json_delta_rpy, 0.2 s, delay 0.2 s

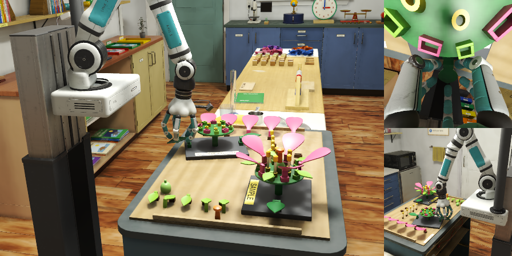R 352 83 69, -12 1 -99, -59 -81 7, 53, tips 0 -35 146, 33 -10 146, 20 28 146, -20 28 146, -32 -10 145. Base. Camera 770 -1396 634, -23 92 -33, 97 23 -3

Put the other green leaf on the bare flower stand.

{"arm": {"position": {"x": -7.0, "y": 0.7, "z": 6.1}, "rotation": {"roll": 0.0, "pitch": -0.7, "yaw": 1.3}, "grip": 0.57, "thumb": {"thumb_x": 0.0, "thumb_y": -7.2, "thumb_z": -0.2}, "index": {"index_x": 6.8, "index_y": -2.2, "index_z": 0.1}, "middle": {"middle_x": 4.2, "middle_y": 6.7, "middle_z": -0.3}, "ring": {"ring_x": -4.5, "ring_y": 5.2, "ring_z": -0.3}, "little": {"little_x": -7.4, "little_y": -2.5, "little_z": -0.2}}}
